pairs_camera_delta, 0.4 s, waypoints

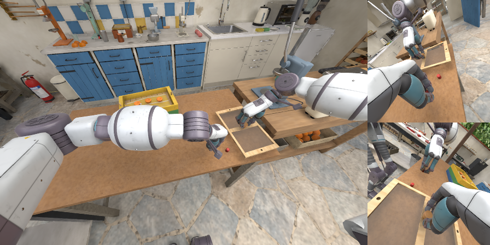R 341 7 680, 0 64 77, -99 11 -9, 16, tips 21 36 153, 30 75 154, 6 70 155. L 139 112 581, 1 65 76, -76 49 -42, 3, tips 22 -44 152, 30 -63 153, 5 -72 155. Base. Head -12 50. Camera 599, 0 -64 -77

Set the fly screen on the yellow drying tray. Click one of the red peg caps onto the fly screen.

R: position x=+0 y=-9 z=-10 grip=-15 thumb thumb_x=+4 thumb_y=+23 thumb_z=-7 index index_x=-1 index_y=-16 index_z=-6 middle middle_x=+0 middle_y=-3 middle_z=-1 | L: position x=-25 y=-18 z=-14 rotation rx=+0.1 ry=-1.6 rz=-2.0 grip=-3 thumb thumb_x=+0 thumb_y=-13 thumb_z=-4 index index_x=+0 index_y=+3 index_z=-1 middle middle_x=+1 middle_y=+11 middle_z=-5 | base forward=+0 left=+0 turn_left=+0.0
